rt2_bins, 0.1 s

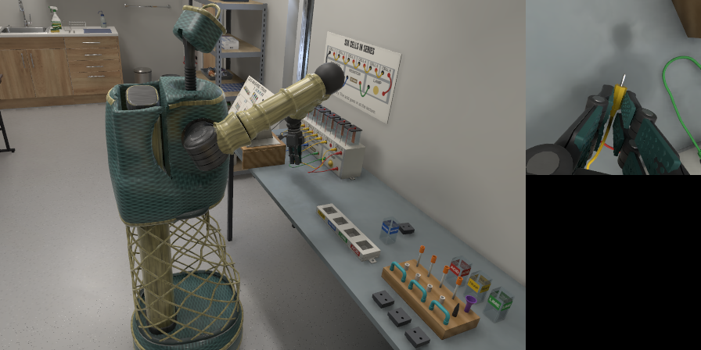R 595 194 84, 10 -12 -99, 75 66 0, 12. Base. Camera -147 -1508 957, 28 84 -46, 96 -29 5

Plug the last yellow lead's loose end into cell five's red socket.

0 132 128 133 131 130 102 254 128 128 128
